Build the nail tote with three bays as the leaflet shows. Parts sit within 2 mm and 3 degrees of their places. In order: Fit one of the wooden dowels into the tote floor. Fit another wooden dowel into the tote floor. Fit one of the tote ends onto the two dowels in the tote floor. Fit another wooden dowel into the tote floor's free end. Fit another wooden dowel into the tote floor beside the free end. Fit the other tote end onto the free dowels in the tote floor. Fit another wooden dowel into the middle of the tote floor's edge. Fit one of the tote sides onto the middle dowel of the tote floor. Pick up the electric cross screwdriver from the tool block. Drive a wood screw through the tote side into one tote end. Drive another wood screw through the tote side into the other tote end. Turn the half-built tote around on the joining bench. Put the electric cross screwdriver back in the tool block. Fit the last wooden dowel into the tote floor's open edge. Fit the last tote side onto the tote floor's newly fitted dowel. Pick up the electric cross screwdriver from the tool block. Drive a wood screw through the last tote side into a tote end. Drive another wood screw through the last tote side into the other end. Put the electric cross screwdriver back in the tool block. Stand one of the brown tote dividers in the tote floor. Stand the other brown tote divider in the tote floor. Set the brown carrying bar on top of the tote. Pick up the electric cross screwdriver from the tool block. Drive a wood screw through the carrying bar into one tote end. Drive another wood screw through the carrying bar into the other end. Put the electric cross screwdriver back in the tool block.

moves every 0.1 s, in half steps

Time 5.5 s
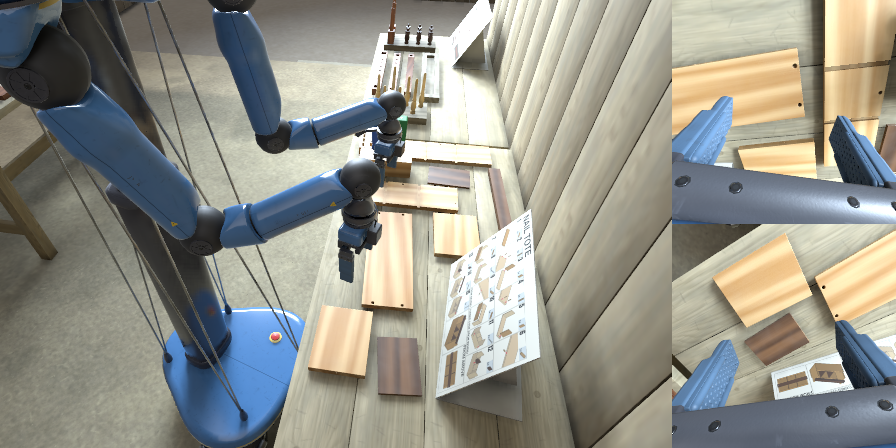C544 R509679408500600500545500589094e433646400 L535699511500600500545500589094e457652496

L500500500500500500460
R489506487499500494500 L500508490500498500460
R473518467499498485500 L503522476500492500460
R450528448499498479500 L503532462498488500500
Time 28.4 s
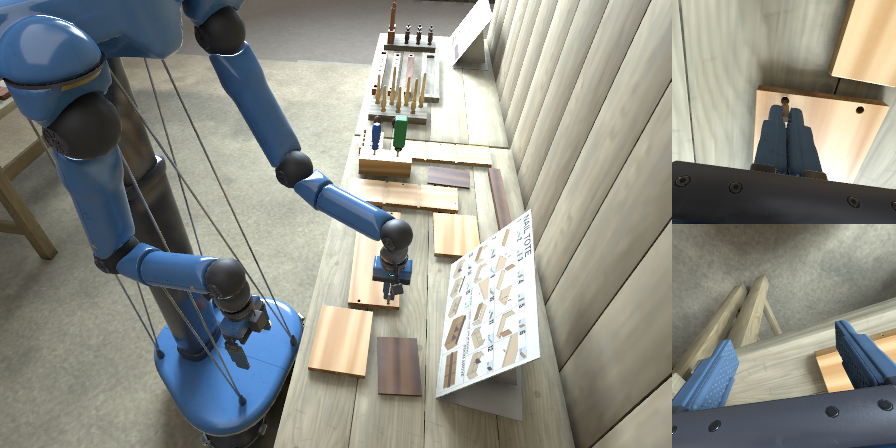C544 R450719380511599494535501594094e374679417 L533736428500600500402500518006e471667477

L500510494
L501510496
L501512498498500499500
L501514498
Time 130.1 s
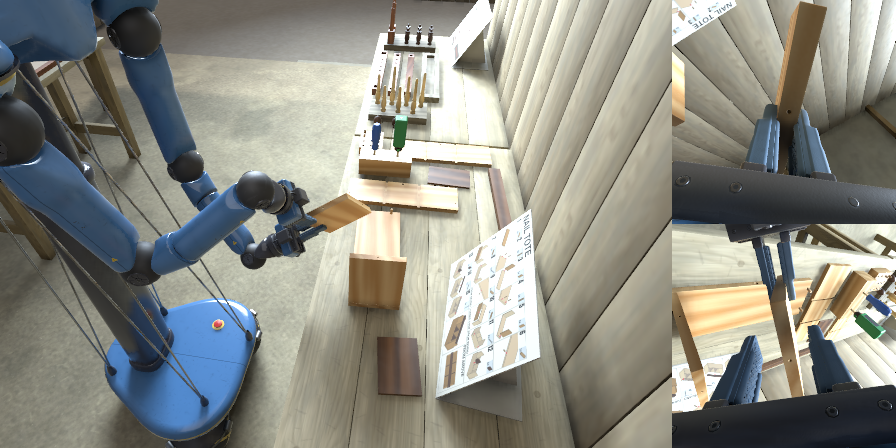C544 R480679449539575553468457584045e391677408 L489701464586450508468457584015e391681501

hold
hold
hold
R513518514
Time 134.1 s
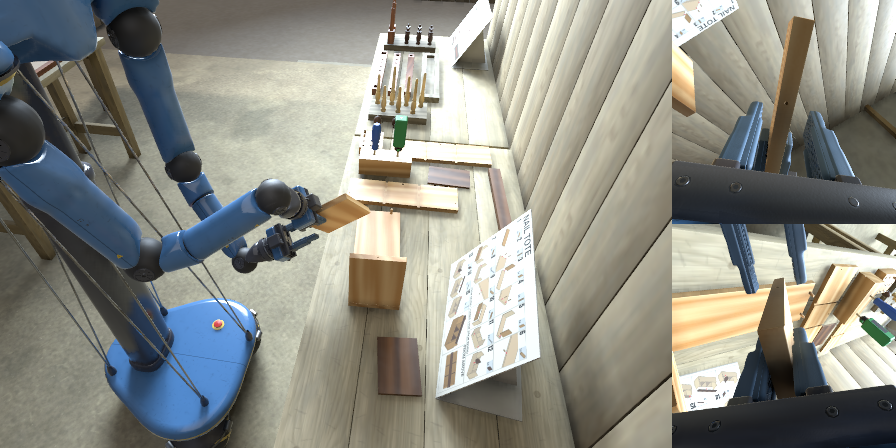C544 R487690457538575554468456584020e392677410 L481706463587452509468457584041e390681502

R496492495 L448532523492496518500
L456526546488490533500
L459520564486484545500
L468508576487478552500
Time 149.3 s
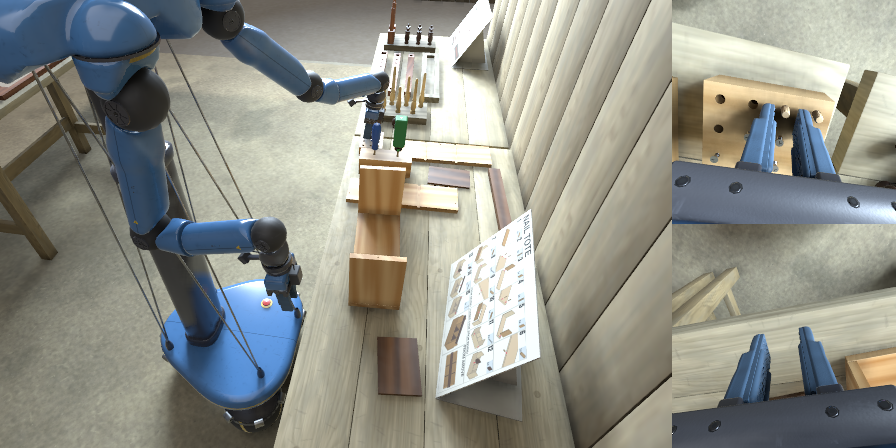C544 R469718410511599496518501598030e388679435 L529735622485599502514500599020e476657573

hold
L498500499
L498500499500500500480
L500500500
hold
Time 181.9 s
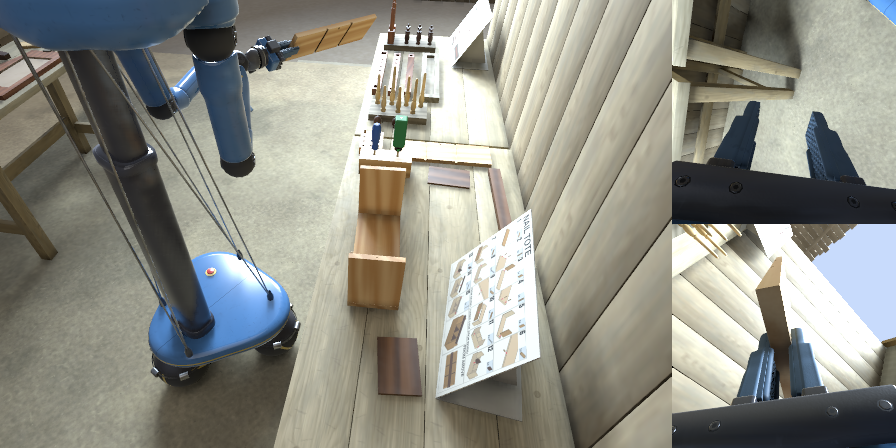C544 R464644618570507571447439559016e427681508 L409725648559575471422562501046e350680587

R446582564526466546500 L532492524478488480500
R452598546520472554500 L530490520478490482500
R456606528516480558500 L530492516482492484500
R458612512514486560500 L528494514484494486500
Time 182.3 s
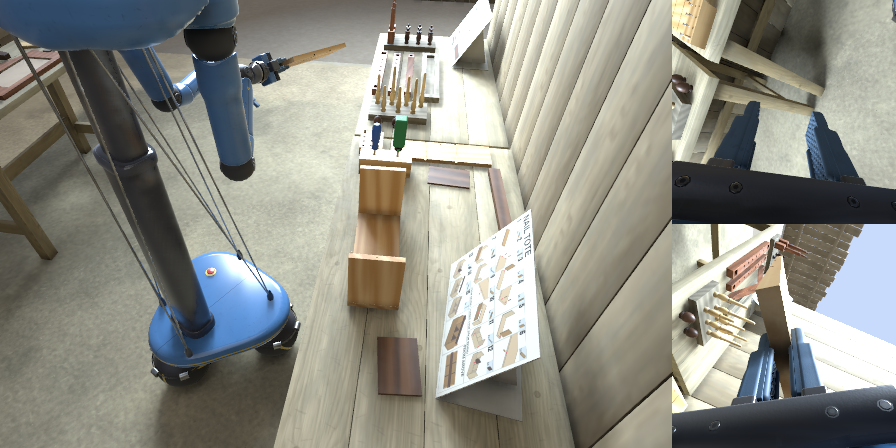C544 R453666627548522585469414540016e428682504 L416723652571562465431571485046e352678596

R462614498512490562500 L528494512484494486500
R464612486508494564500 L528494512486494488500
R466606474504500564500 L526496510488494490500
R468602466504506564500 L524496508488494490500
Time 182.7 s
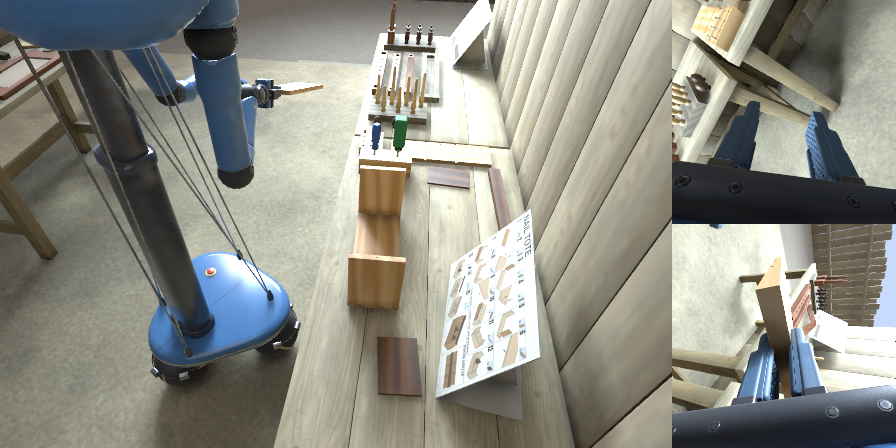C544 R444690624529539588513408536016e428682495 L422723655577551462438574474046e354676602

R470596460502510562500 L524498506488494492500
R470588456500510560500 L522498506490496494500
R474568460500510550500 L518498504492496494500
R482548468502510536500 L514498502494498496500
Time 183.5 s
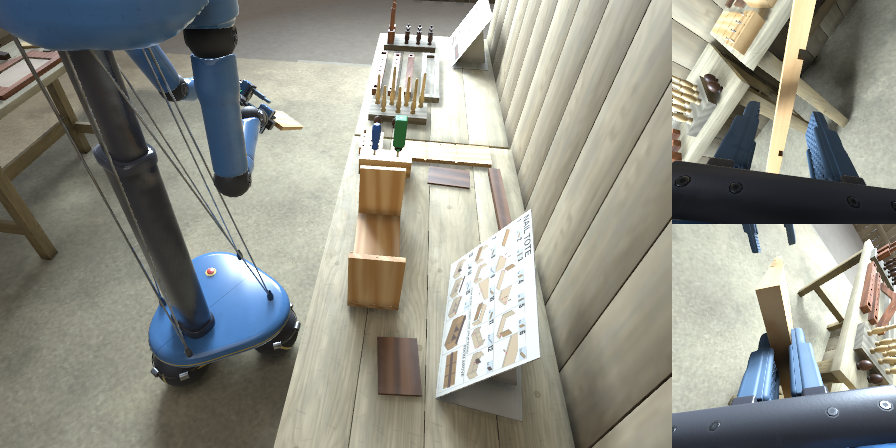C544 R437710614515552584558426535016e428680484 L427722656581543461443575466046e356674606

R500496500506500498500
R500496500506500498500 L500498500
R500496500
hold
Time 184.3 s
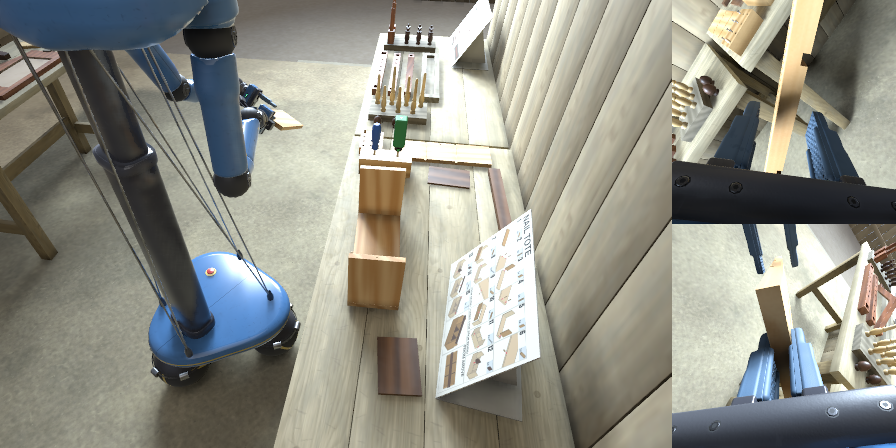C544 R437710614515551585557426534016e428680484 L435727653581544461443575466046e359673606

L576540464
L558532472
L536520482
L516508492500498500500
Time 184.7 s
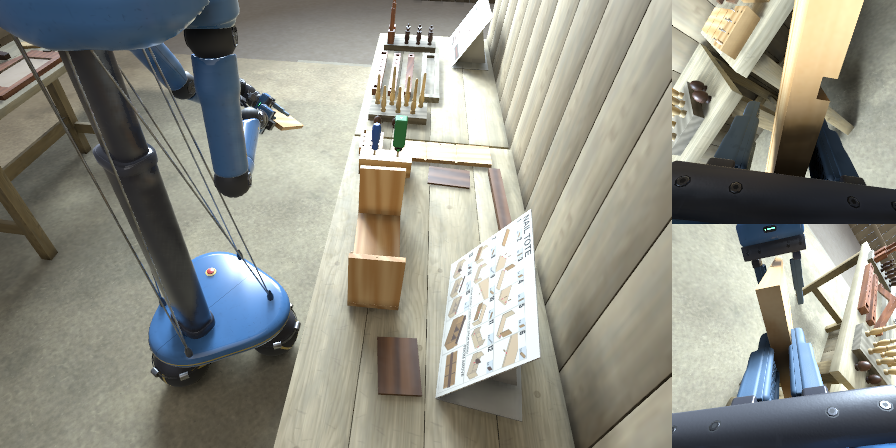C544 R437710614515550585557426534016e428680484 L447733647581544461443575466046e365672607

L504502496
hold
hold
L500500500500500500460
L500500500500500500460
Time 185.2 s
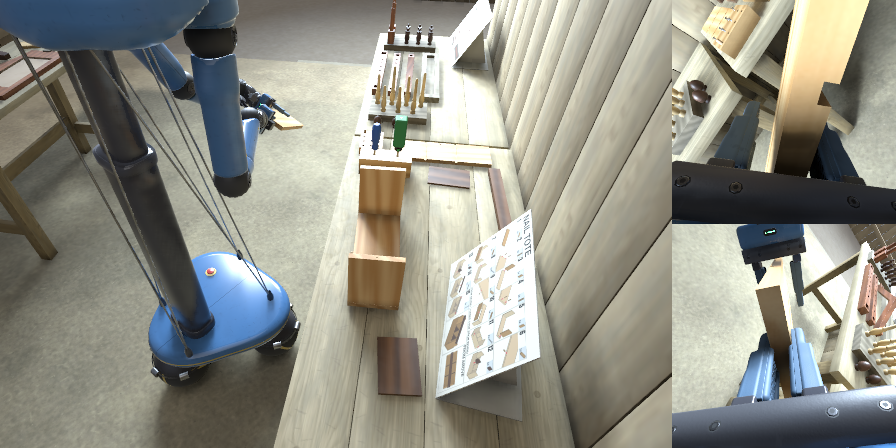C544 R437710614515550585557426534016e428680484 L447733647581544461443574466046e365672607

L498498500500500500460
hold
L500498498500500500461
hold
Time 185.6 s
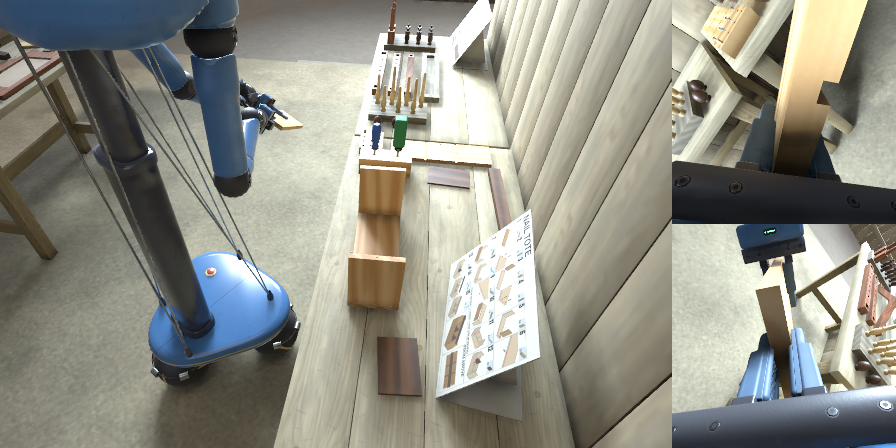C544 R437710614515550585557425534016e428680484 L447733647581544461443574466020e365672607

L500500500
hold
hold
R500496500506500500500
hold
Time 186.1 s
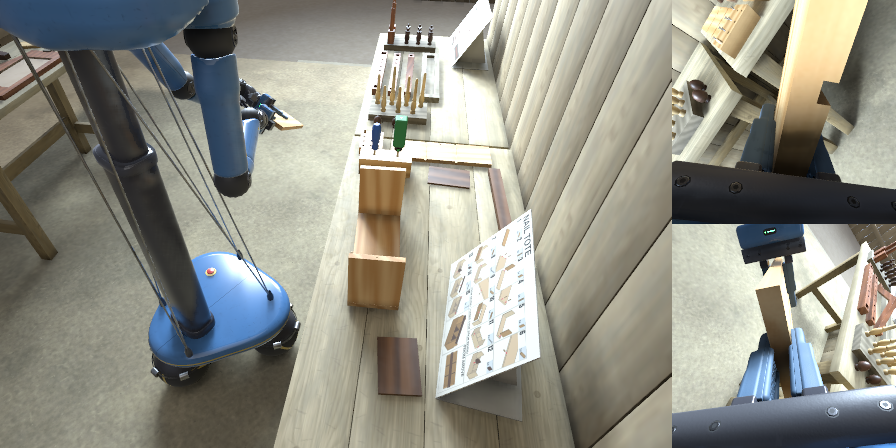C544 R437710614515550585557425534016e428680484 L447733647581545461443574466020e365672607

L500498498
hold
R500496500500500500525
hold
hold
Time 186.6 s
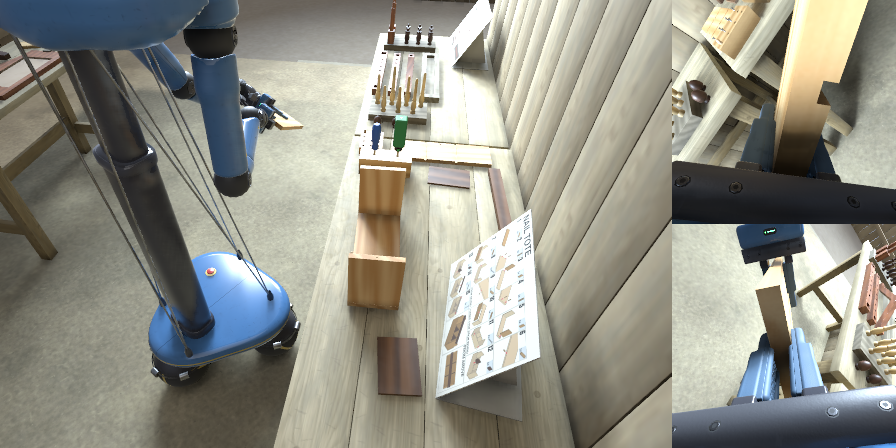C544 R437710614515551585558426535016e428680484 L447733647581544461442574465020e365672607

hold
R500500498
hold
hold
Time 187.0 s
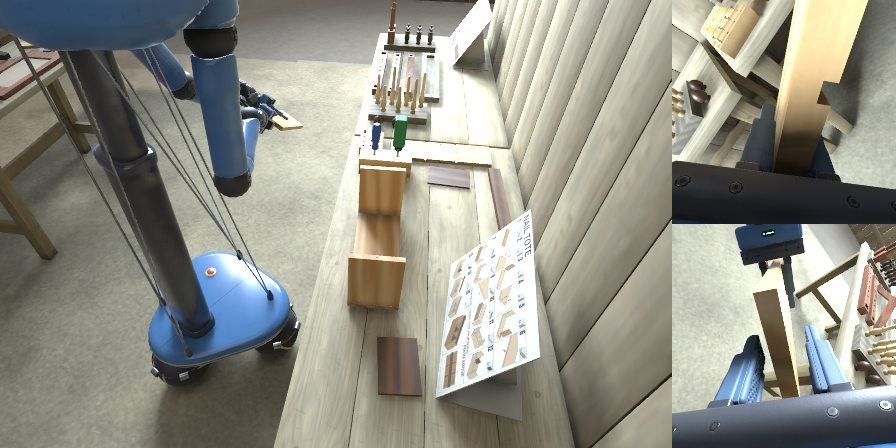C544 R437710614515550585557426534041e428680484 L447733647581545461443574466020e365672607

hold
R496484472 L494494504
R492470448 L488492506
R498468452500500496500 L486490502504504500500
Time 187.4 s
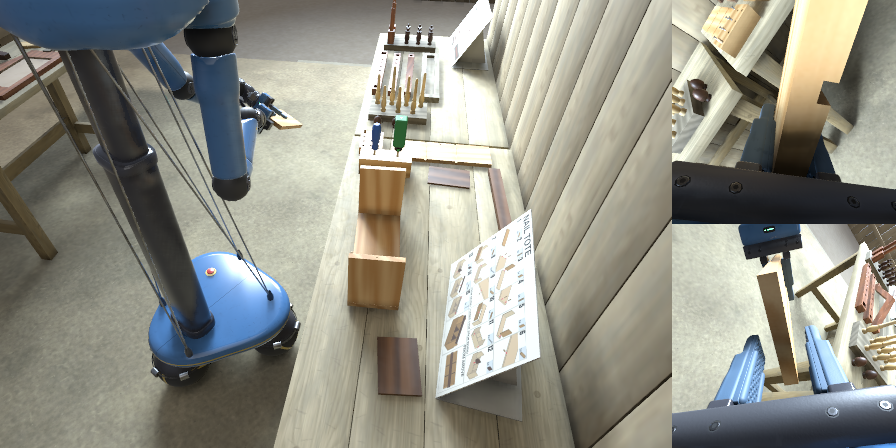C544 R436706607515550585557425534041e428679478 L445732648581545461442574466020e364672607

R514470468498500490500 L488490500510508498500
R546464486494502480500 L484492500522518496500
R574460498490500468500 L478492496532530496500
R586454502484496460500 L478490492540538494500
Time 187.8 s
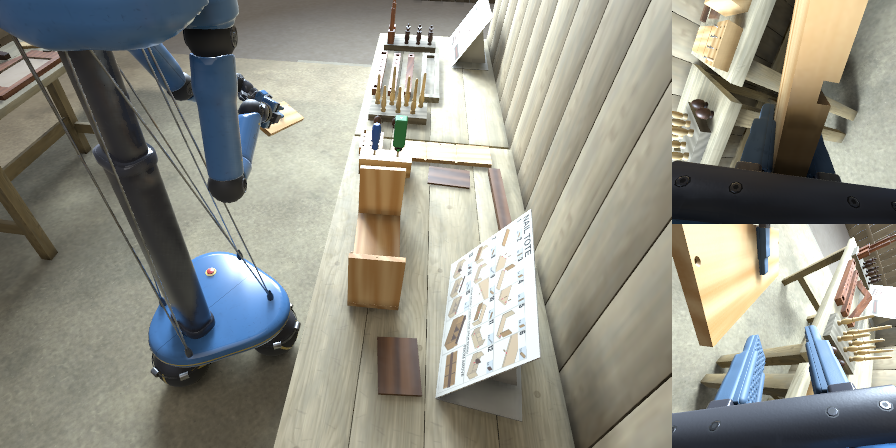C544 R448698604524551582542418539041e426678477 L441731647575551457441580492020e363672606

R588452498480492454500 L478492488544544494500
R584454494478488452500 L480494480544546494500
R574460494476482452500 L484494476542548494500
R564464496474474450500 L488496474540548494500
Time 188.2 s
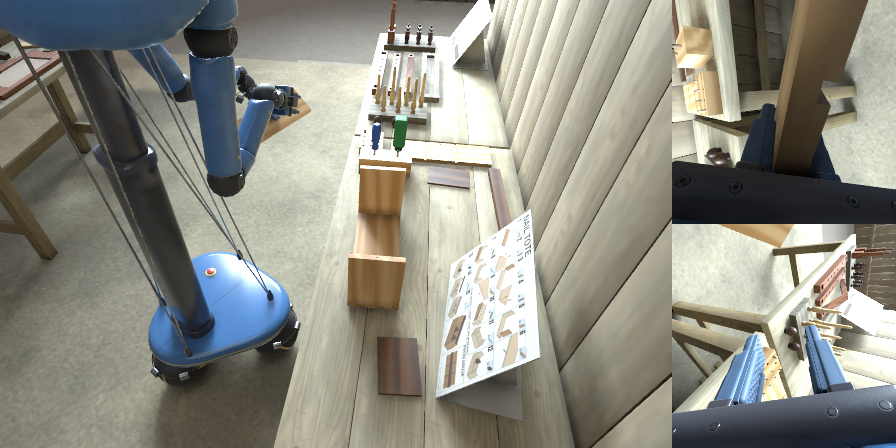C544 R465688604534555577507417556041e423680485 L437730643561563451451578539020e364673604

R556468500472470450500 L492498472538548496500
R548474504472468452500 L494500470534548496500
R540478506472464454500 L498500470532548496500
R534482508472462454500 L500500468530546494500
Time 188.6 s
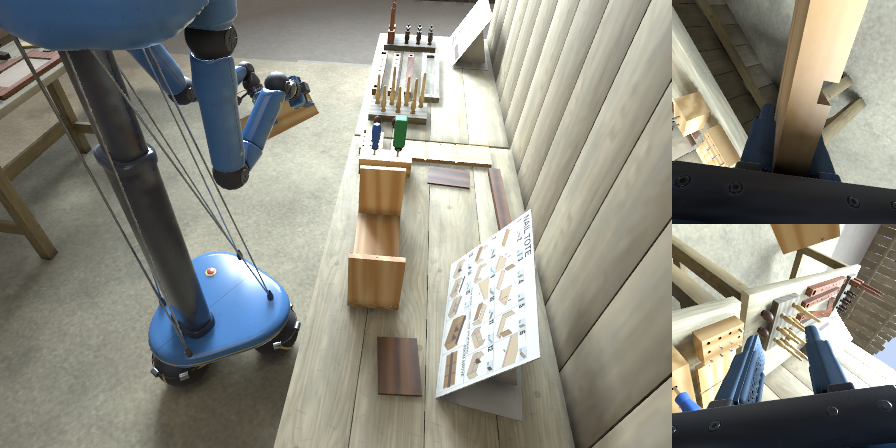C544 R475683605534558574463436568041e424681494 L436730637545574450475564573020e365674601

R532486510472460454500 L502500466528546494500
R528488514474458456500 L504500466526546496500
R526490516476456458500 L506498466526544496500
R526492518476456458500 L508500464524544496500
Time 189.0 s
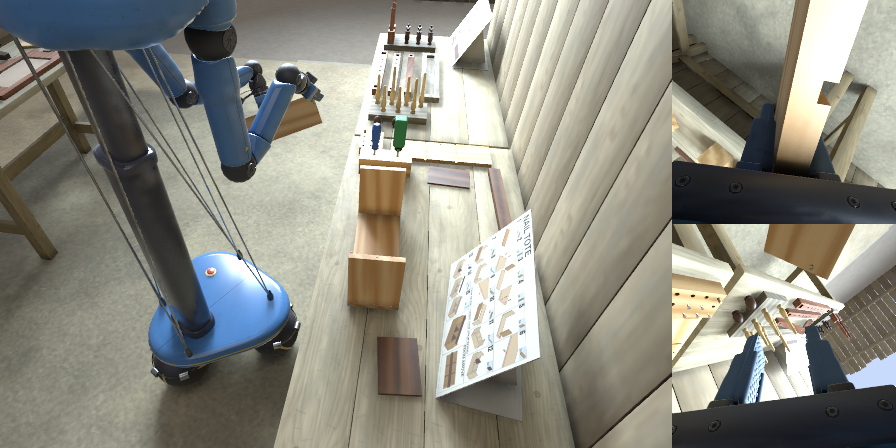C544 R482681608531562572426467559041e428682503 L437731629530583453506547588020e367675597

R526494518476456458500 L508500462522544496500
R526496520476454460500 L508500462522542496500
R526498522476454460500 L510498462522542496500
R528498522478452460500 L512498460520544496500
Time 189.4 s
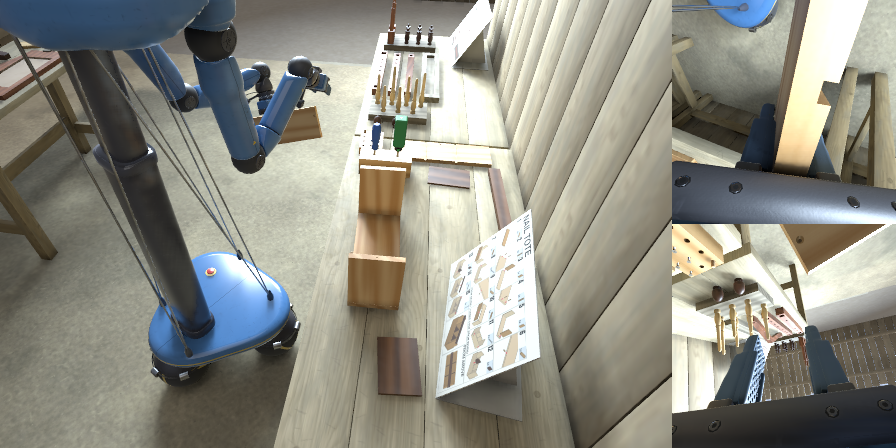C544 R488680613525566571405502532041e434681512 L440731621518590460537532587020e369676592

R530498522480452462500 L512498460520546496500
R532500522480452462500 L512498460520546496500
R534502522478450462500 L512498458520546496500
R538502522478450464500 L512498456522546496500
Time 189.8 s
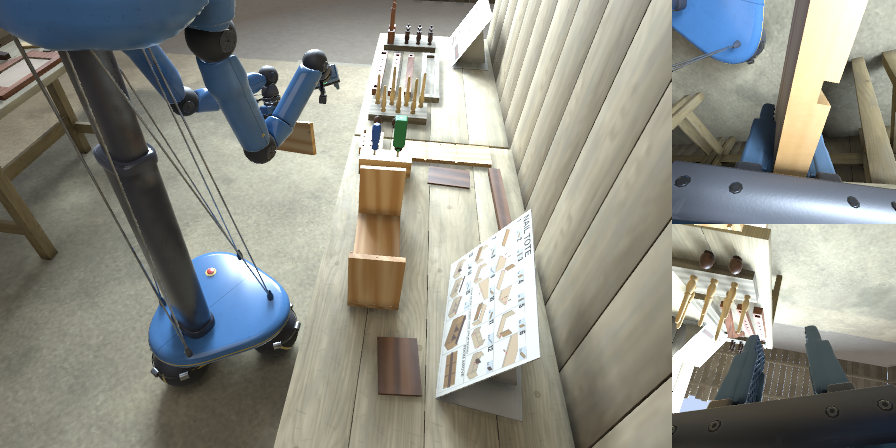C544 R495681618518571568405532492041e442679521 L442732612507595470567517572020e370677587

R542502520480450464500 L514496456522548496500
R548504518478450464500 L514494454520548498500
R554504516478448466500 L514494452522550498500
R560504512478448470500 L516492452522552496500
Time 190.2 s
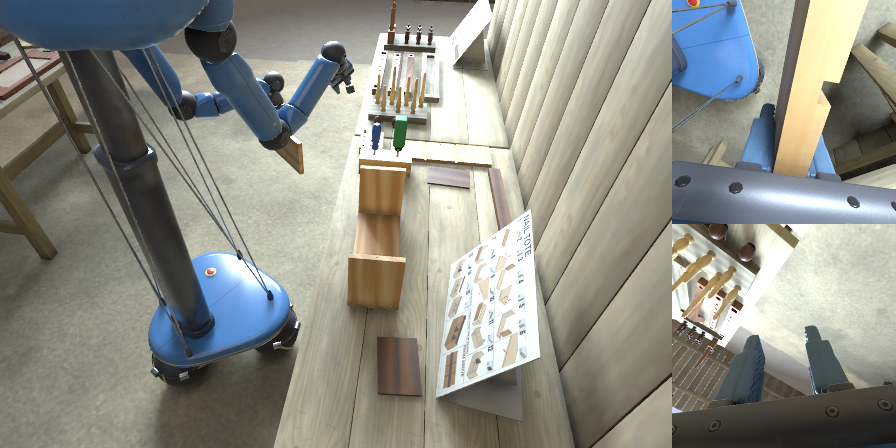C544 R506682622512578561427549452041e452674530 L445731601501599486590505543020e370677581

R566506506478450472500 L516490450522552496500
R558504500480458476500 L512490458520544498500
R546502496484468482500 L508492468514532498500
R526500496492482490500 L504494482506518498500
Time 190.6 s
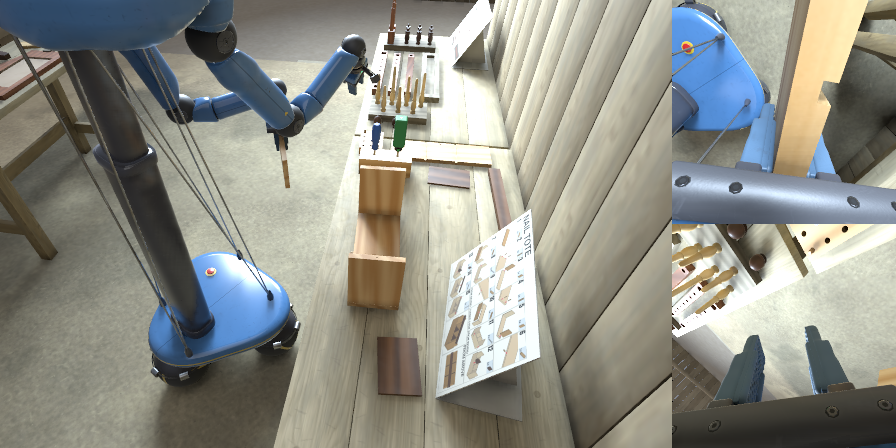C544 R518683622508584553452550428041e462667538 L448729593500600499599500515020e370678576

L500496494502506500500
hold
hold
hold
hold
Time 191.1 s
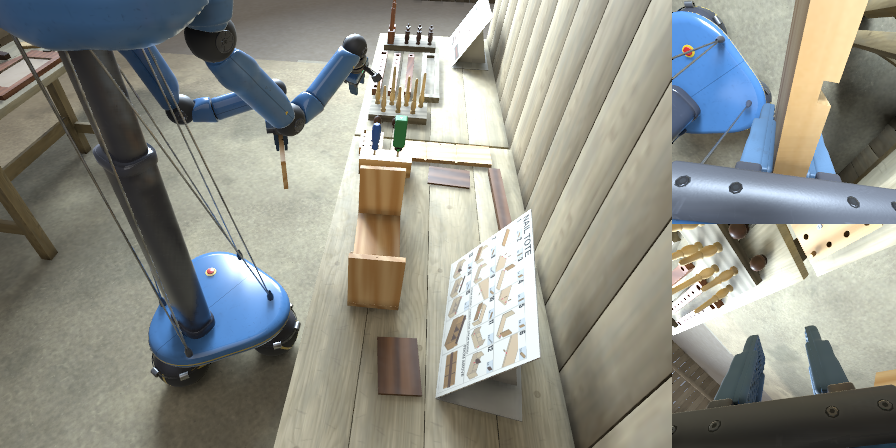C544 R518683622508584553453550427041e463666538 L448729593500600499599500514020e370678576

B499499500
B498496498
B495490495
L502496498502500500500 B491484493
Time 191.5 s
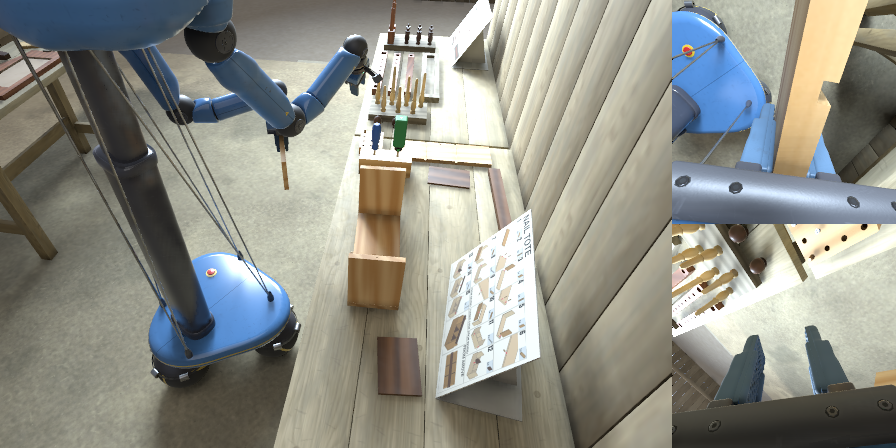C544 R519683620508584553453550428041e464666535 L449730591500600499599500513020e371678574

L502496494 B488479491
L502496492 B486475488
B483471486
B481467485
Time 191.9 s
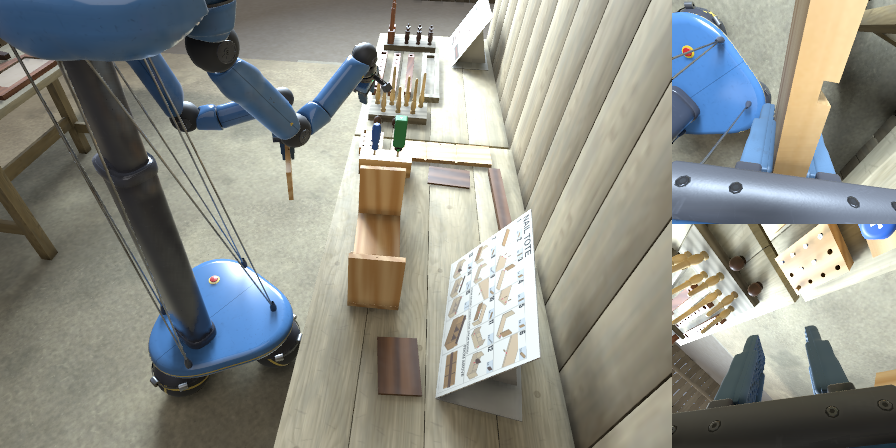C544 R527683602510584553450550429041e469666521 L456729576500600500600500509020e377678562

B479464484
R500498498 B478461482
B476459481
B475458480
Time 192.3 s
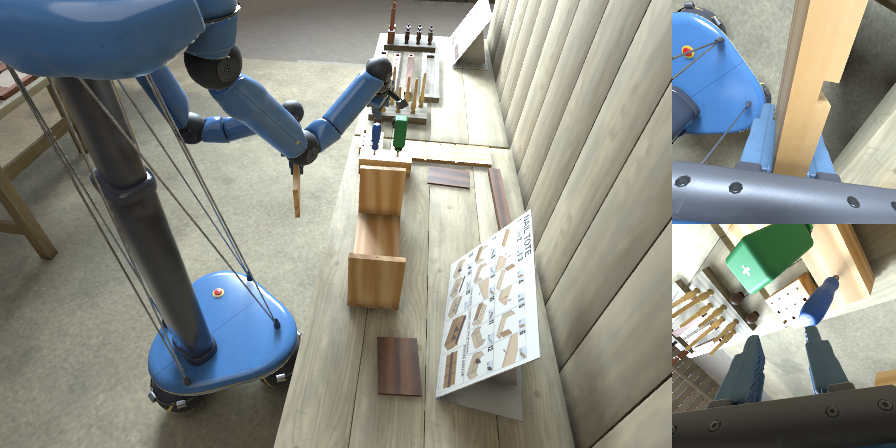C544 R538683576513584552447550432041e475666497 L465729553500600500600500504020e386678544

B474456479
B474455479
B475455480
B475456480
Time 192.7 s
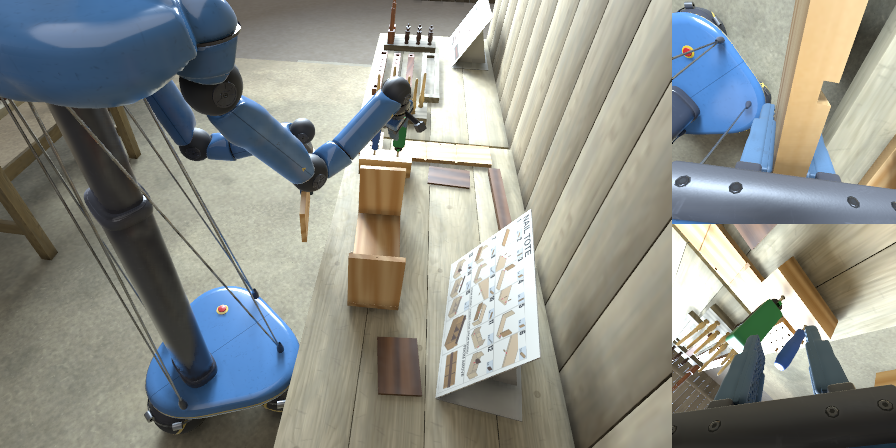C544 R549683543516584551442550436041e481666469 L475729526500600500600500498020e395678521

B475458480
B476460481
B478462482
B480464484
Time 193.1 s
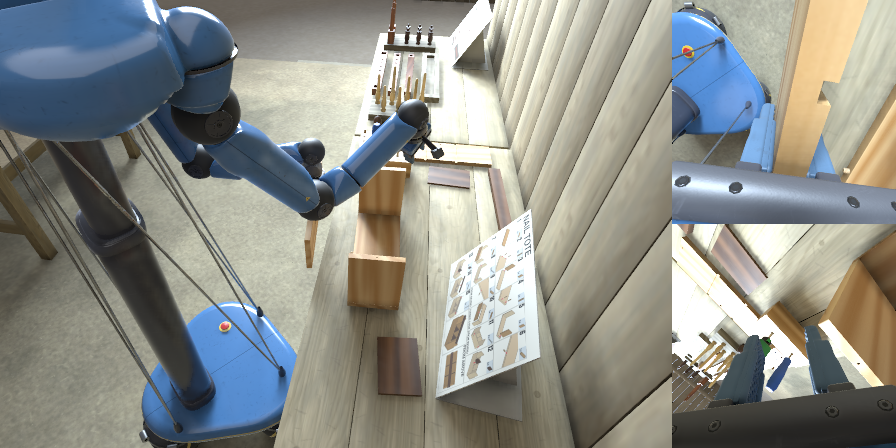C544 R557683513519584551439550439041e485666443 L482729500500600500600500492020e402678500

B482468485
B484472487
B486476489
B489480491
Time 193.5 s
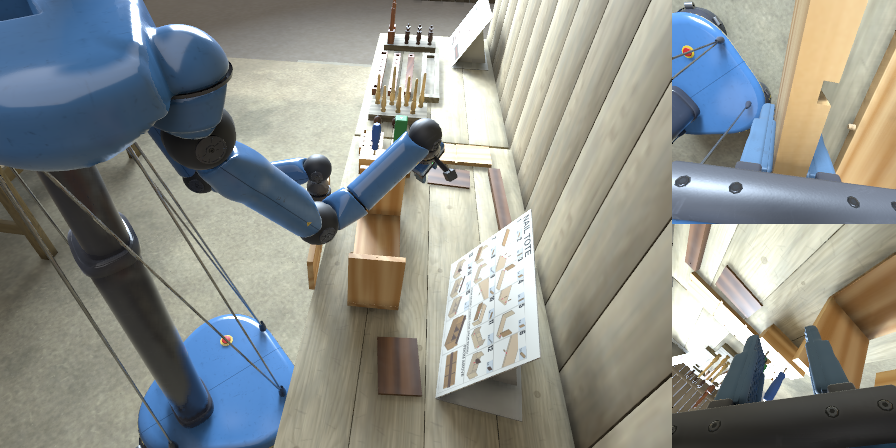C544 R562683492521584550436550442041e486666425 L486729482500600500599500488020e406678485

B492486493
B495491495
R499500504498500501500 B498496498
hold
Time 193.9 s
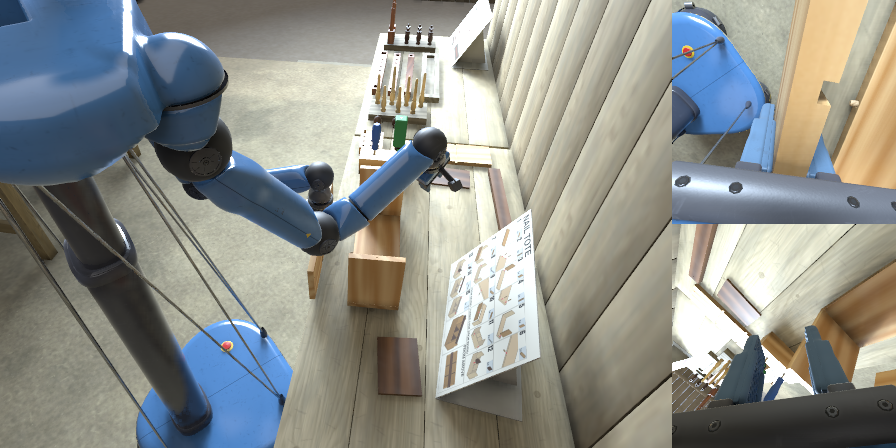C544 R563683484522584549435550443041e487666419 L487729475500600500599500486020e408678480

hold
hold
hold
hold
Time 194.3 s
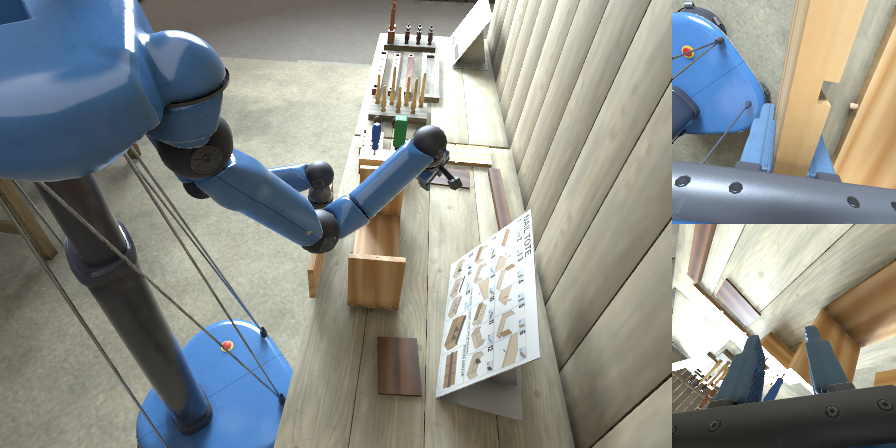C544 R563683485522585549435550442041e487666419 L487729476500600500599500486020e408678480

R492528488492490500529
R484562482482480501500
R478588475471472502500
R476602467463466502500
